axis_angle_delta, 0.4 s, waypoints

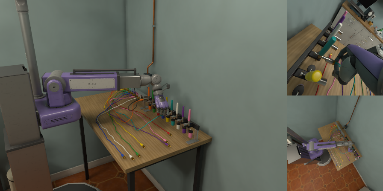R 599 -304 101, 6 12 -99, -16 -98 -13, 0, tips 12 39 104, 19 57 103, 7 32 69, -8 28 64, -17 31 57. Base. Camera -190 -1332 742, 49 79 -36, 85 -53 0

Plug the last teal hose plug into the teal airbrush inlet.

position: -0.4 0.0 -0.1; rotation: 0.05 0.58 0.81 0.7; thumb: 0.9 2.2 -1.9; index: 0.5 -2.2 -1.9; middle: 0.0 0.0 0.0; ring: 0.0 0.0 -0.1; little: 0.1 -0.1 0.1
base: 0.1 0.0 0.1
